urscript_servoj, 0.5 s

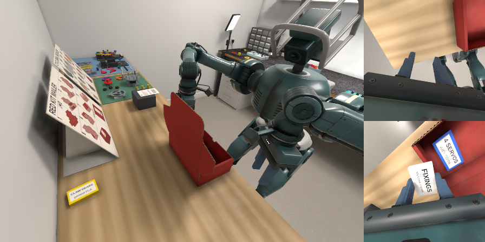R joints 112 36 -100 95 -72 92 -98, 467 -149 120, 0 -1 -100, 39 92 -1, 44. L joints 112 48 -90 100 -76 101 23, 457 220 170, 8 0 -100, -51 -86 -4, 40. Torso joints 243. Base. Camera 798 346 535, -43 -68 -59, -86 50 5
servoj([1.9633, 0.6203, -1.7522, 1.6655, -1.2508, 1.5999, -1.7166]) # right
rq_move(154) # right
servoj([1.9621, 0.8347, -1.5752, 1.7488, -1.3214, 1.7544, 0.3958]) # left
rq_move(163) # left
set_torso([0.243])
set_base([0.000, 0.000, 0.0000])

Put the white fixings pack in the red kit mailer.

servoj([1.8412, 0.3969, -1.7499, 1.5581, -1.3199, 1.5033, -1.9892]) # right
rq_move(176) # right
servoj([1.9616, 0.8353, -1.5752, 1.7495, -1.3213, 1.7535, 0.3960]) # left
set_base([0.000, 0.000, -0.0002])
